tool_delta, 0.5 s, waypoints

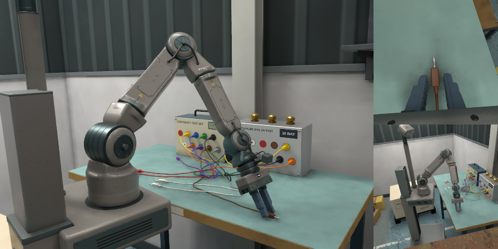R 225 435 897, 34 87 -36, -73 0 -69, 23. Base. Camera 450, -1 18 98, 100 4 0

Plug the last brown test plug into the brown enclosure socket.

R501500494500500500477 B501500500
